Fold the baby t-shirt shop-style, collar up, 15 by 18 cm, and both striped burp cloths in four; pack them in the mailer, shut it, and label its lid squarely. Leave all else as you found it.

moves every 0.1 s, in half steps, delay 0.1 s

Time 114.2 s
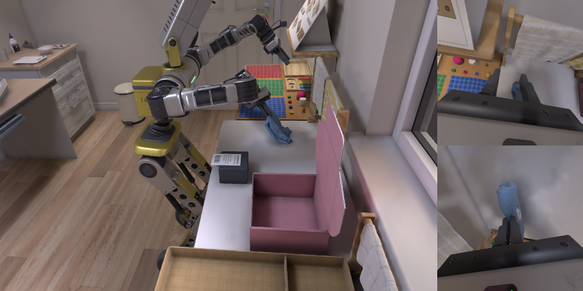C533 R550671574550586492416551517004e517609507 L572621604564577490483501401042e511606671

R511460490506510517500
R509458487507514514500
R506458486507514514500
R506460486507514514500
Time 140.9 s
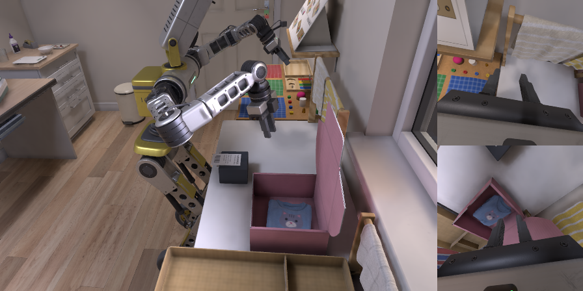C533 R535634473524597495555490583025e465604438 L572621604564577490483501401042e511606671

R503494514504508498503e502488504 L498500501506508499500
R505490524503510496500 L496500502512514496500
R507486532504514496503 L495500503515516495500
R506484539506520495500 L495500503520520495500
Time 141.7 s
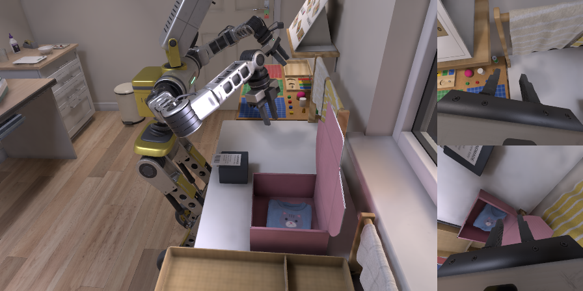C533 R538629487529596496572481567034e471599441 L570621605566574490460524411042e509607672

R510484546506522495500 L495500503521526494500
R510484546506522495500 L495500503521526494500
R509484545506522495504 L495500503521524494500
R511484544506522495500 L495500503521524494500
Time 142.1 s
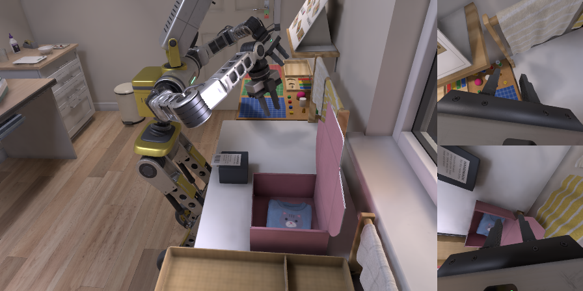C533 R540625498532595495583475550038e479593447 L569621605568573490445542428042e508607674

R512486546506522495500e525474528 L495500503521524494500
R510486546507522496500 L496498502521524492500
R510486546507524496500 L496498502522522491500
R510488546509524496500 L497500504524522490500
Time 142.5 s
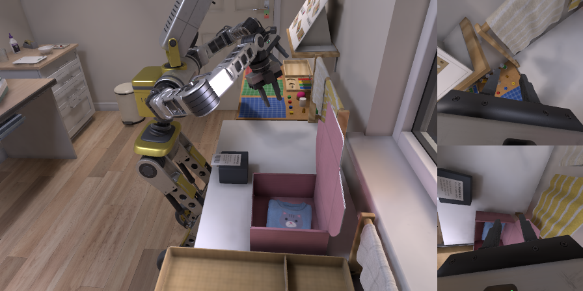C533 R542622507534594494588470536038e483589452 L568620606570571489437554445042e506607675

R512488546509524496500 L497502504524522490500
R512488546510524497500 L497502504522520491500
R513488547510524497500 L496502502522520491500
R513488547509524496500 L498502501524522490500e490498507
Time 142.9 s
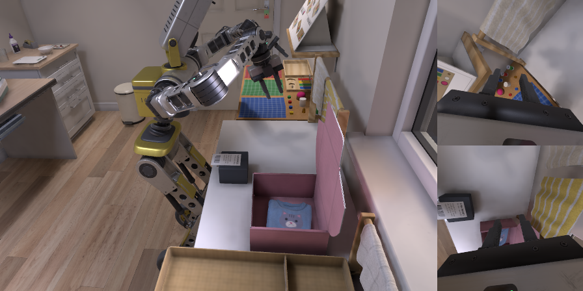C533 R545620517535594494593466517038e489585459 L567620607573567490434567466042e505608676

R513488547509522496500 L499502503523522488500
R514490546510522497500 L497500504523520488500
R514490546510524497500 L496502502524520490500
R514490546508524498500 L498504501524522490500
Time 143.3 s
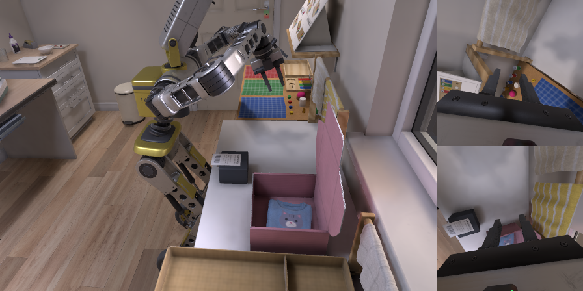C533 R548617528536593494593464497038e495582468 L567621607577563489436577491042e503608678

R514492546508524498500 L499504503523520488500
R513492543507522496500e511484539 L499504503520518490500
R512494537507518496500e508484534 L500502500517516494500
R509494527505512497500 L500502500513512496500
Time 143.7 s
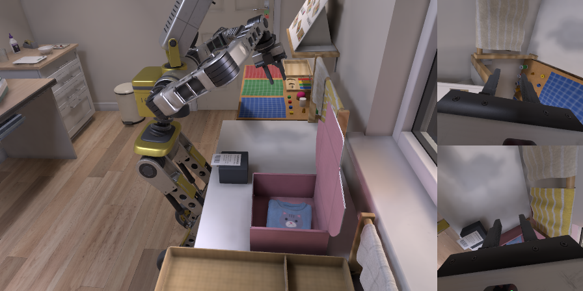C533 R551615539537593493590463477038e499578479 L566622607580559487443581515042e500609680

R506498517504508498500 L500502500509508496500
R504500509 L500502500505504497500
R502500504502502499500 L500500500502502499500
R500500500
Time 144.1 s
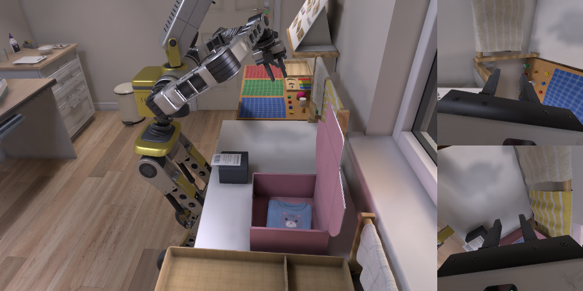C533 R552615541537593493589462473038e500577481 L567622607581557487446581521042e499609680

hold
L500498500
R500492500e500492500 L500492500e498488501
R500476500e500476500 L500478500e498474501
R500462500e500462500 L500462500e500462500
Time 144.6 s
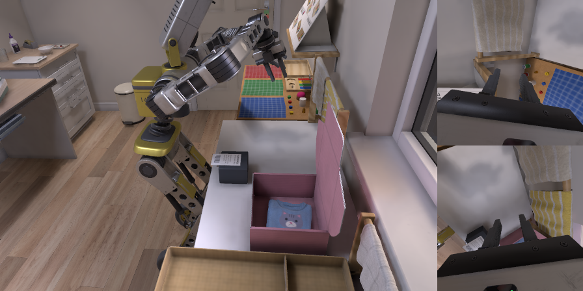C533 R552614541537593494588462473038e500577481 L567621607581558487446581521042e499608680

R500452500e499454503 L498452501e502456499
R500448500e499454503 L500446500e502454499
R499450498e499456503 L500450500e502454499
R499456498e498458501 L500456500e500458500
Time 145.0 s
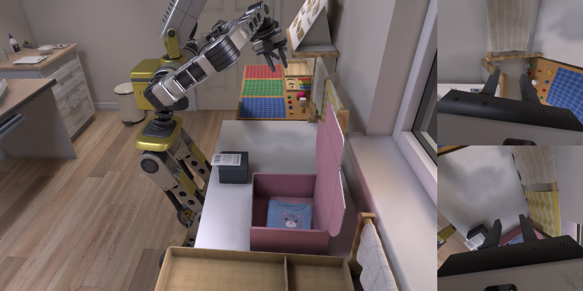C533 R552604541537592494588462473038e499567482 L566611607581557487446581521042e499599680

R500462500e500462500 L500462500e500462500
R500464500e503462501 L500464500e500462500
R500462500e500460500 L500462500e500460500
R500466500e500462500 L500466500e498462501
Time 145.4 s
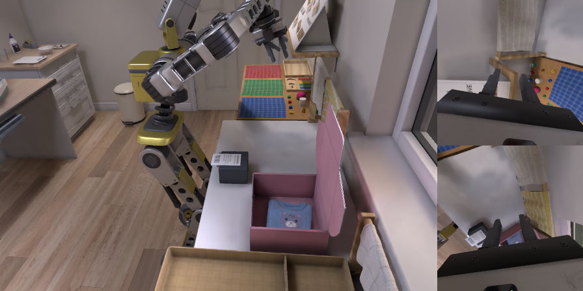C533 R552594541537593494588462473038e499558482 L566602607581557487446581521042e499590680

R500478500e504470498 L500478500e498470501
hold
hold
hold
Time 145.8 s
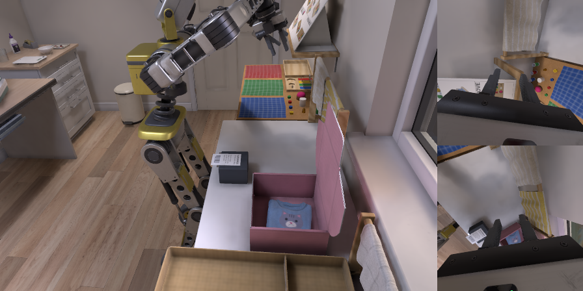C533 R552589541538592494588462472038e500552481 L566597607581557487446581521042e499584680

L500498500
hold
B497500500
B486500500
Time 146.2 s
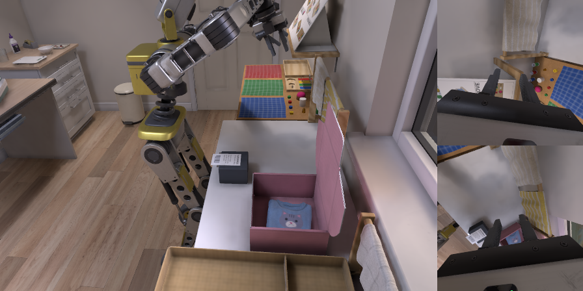C533 R552590541537592494588462473038e500552481 L566597607581557487446581521042e499584680

B472500500
B462500501
B462500501
B472500500
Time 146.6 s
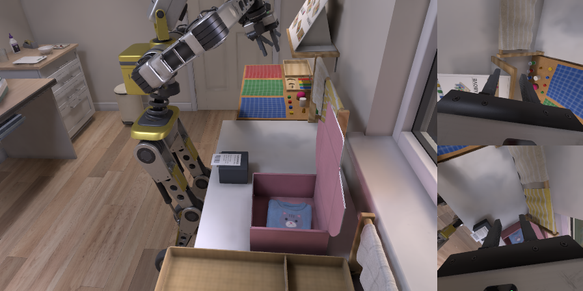C533 R542590543537593494589462473038e489552483 L556597609581557487446581521042e489584682

hold
B500500494
B503500485
B501500475
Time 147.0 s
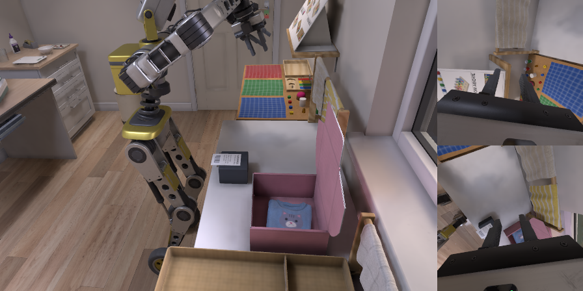C533 R535590543537592493588462472038e481552483 L550597609581557486446581521042e484584682

L496498497 B500500466
R499500498 B500500458
B500500449
L501500497 B499500442
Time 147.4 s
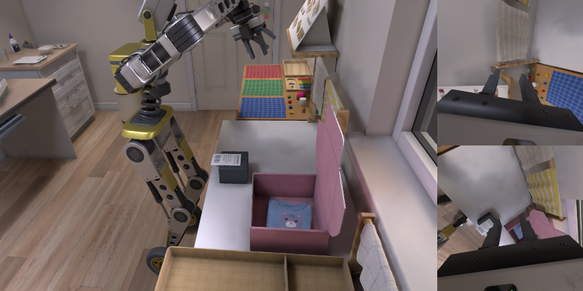C533 R532590532537592490585462464038e473552478 L553597596579557478448581526042e494584676

B499500436
R497498499 B500500431
B500500426
B500500423
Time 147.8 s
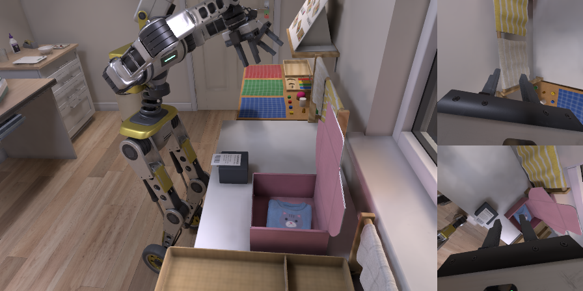C533 R523590511534592483576462448038e455552470 L556597570573557464454581536042e514584660

B500500421
B500500421
B500500422
L500500500 B500500424
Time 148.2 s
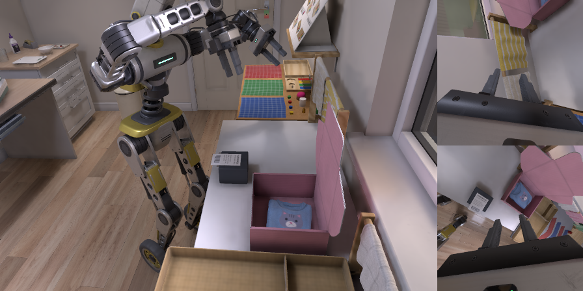C533 R506590489529592475562462431038e430552464 L553597538562558447464581546042e533584635

B500500427
B500500431
R500500500 B500500437
B500500443
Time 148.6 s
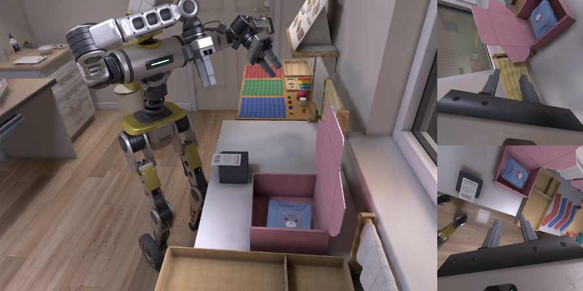C533 R486590472523592469544462419038e407552465 L543597509549558434476581553042e546584608

B500500450
L501500502 B500500458
B500500468
R503500501 B500500477
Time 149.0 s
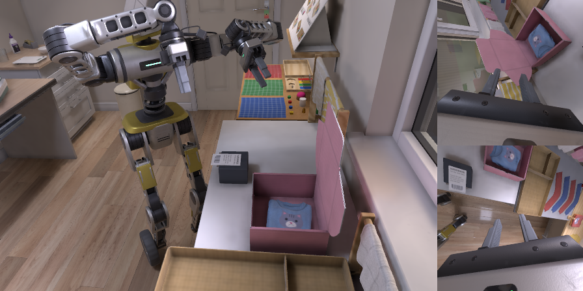C533 R470590463518592466531462413038e391552469 L532597491538558428484581556042e551584588

L501500502 B500500487
R503500501 B502500495
L501500502 B512500500
B527500501
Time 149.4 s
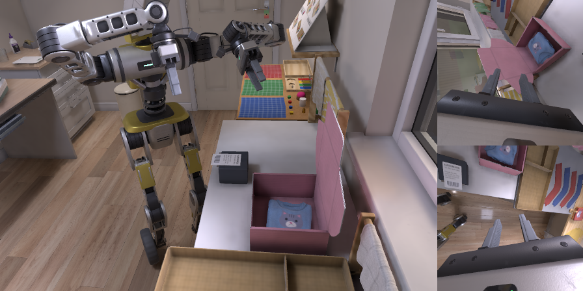C533 R466589460516592465527462411038e388552469 L529597486534557426487581557042e552584581

B538500500
B539500500
B530500500
hold
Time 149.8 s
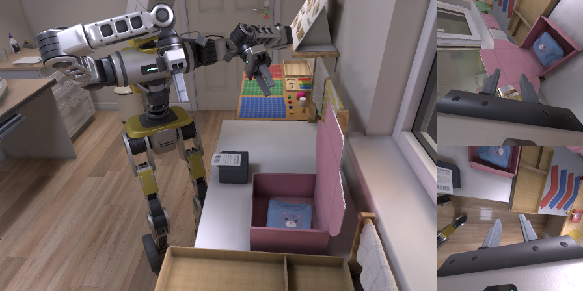C533 R473590445516593466527463411038e395552455 L536597471534558426487581557042e559584567

L498496505 B502500505
B500500513
B503500522
L504502498 B505500530
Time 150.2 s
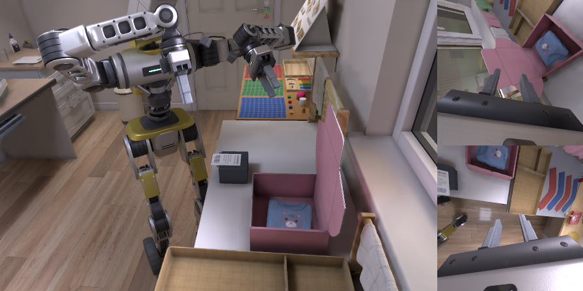C533 R477589446517592466529462412038e399552452 L539597473536557427485581556042e559584571

B507500539
R501500502 B509500547
B510501554
L502502499 B511501560
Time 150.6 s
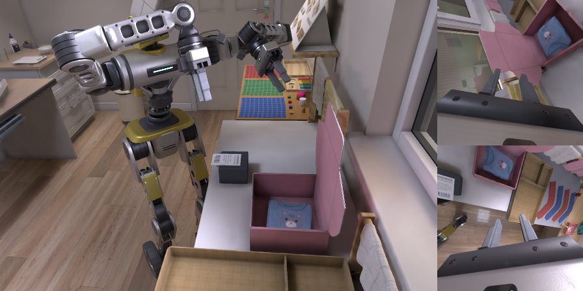C533 R489589449520592468539462416038e410552448 L548597483544557431479581554042e557584581

R501500502 B512501566
L501500502 B513501571
L501500502 B514501575
R501500502 B514501578
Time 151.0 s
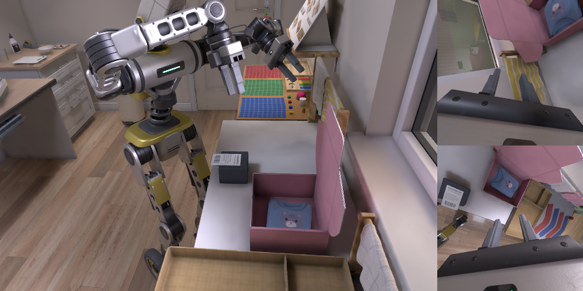C533 R511590458526593473555462425038e434552441 L562597503557557441469581549042e552584602

B514501579
B514501580
B515501580
L500500500500498500500 B514501578
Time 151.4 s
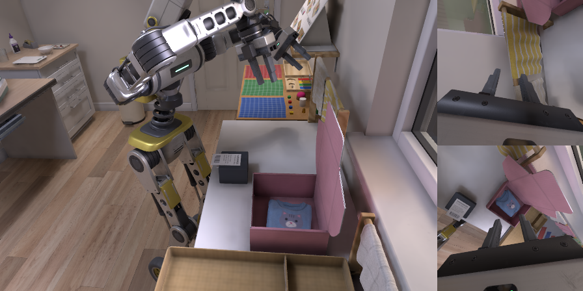C533 R537590478533593481573462443038e471552441 L574597535571557459457581539042e535584630

B514501576
B513501572
B512500568
B511500563
